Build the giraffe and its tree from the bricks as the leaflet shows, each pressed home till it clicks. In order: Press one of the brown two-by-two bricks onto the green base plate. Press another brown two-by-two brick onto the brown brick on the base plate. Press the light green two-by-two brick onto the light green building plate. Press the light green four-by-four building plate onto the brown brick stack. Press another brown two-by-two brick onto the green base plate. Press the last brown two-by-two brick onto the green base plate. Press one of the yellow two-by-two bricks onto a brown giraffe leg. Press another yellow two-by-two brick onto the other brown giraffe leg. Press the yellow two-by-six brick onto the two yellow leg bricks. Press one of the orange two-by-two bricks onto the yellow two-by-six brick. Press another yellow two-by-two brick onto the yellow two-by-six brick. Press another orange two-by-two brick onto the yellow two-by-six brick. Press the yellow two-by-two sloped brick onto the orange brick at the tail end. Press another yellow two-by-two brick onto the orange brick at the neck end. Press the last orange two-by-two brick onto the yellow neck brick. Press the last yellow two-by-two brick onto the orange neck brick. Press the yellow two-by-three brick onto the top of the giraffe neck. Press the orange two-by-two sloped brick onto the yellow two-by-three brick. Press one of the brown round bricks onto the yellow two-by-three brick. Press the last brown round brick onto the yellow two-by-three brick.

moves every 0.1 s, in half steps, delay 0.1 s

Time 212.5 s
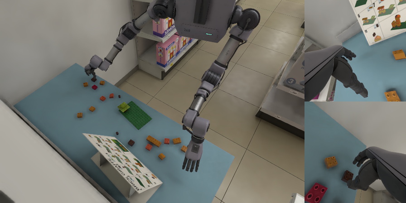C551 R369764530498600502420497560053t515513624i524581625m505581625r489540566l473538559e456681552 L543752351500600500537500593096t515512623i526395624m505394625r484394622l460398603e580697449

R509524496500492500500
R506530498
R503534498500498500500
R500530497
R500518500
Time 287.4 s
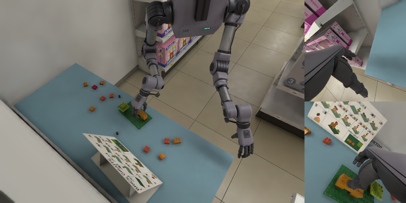C551 R475752423498600497432497426053t515513625i524581625m505580625r489540566l473538559e490706525 L613752368500600500486500599096t515512623i526395624m505394625r484394622l460398603e596697471

R521524393500488500500
R520526387500488500500
R522526386500488500500
R522528384500486500500
R522526386498488500500
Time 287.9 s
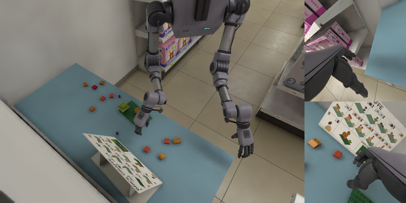C551 R480759395499600498441498419053t515513625i524581625m505580625r489540566l473537559e496711497 L613752368500600500486500599096t515512623i526395624m505394625r484394622l460398603e596697471

R517522399498490502500
R515520415500490502500
R511520442500492500500
R505520463
R502514486
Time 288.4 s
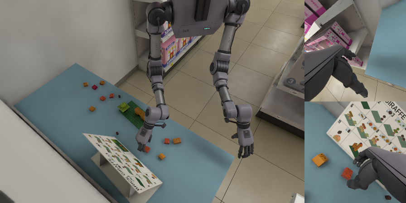C551 R484764375498600498447498415053t515513625i524581625m505580625r489540566l473537559e500709478 L613751368500600500486500599096t515512623i526395624m505394625r484394622l460398603e597697471

hold
hold
hold
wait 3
R500516500500502500500t500504500i500496500m500497500
R500532500500504500500t500507500i499493500m500493500
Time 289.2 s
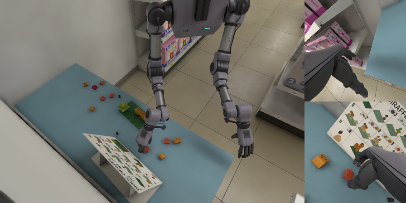C551 R484765375498600498447497415053t515513625i524581625m505580625r489540566l473537559e500708478 L613752368500600500486500599096t515512623i526395624m505394625r484394622l460398603e597697471

R500540500500504500500t500510500i499490500m500490500
R500538500t500511500i499489500m500489500
R500524500t500511500i499489500m500489500
R500508500t500505499i500498500m500498500
Rt502518495i499493498m500492497r500500498l500500498
